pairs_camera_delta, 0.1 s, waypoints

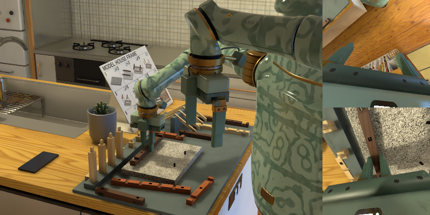R -47 137 1577, -1 94 34, 92 14 -37, 17. L 84 43 908, -1 94 34, 35 33 -88, 110. Base. Camera 732, 1 -94 -34

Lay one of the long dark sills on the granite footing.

R: position x=+0 y=+3 z=+0 rotation rx=+0.0 ry=+0.0 rz=+0.1 grip=-17 | L: position x=+0 y=+0 z=+0 | base forward=+0 left=+0 turn_left=+0.0
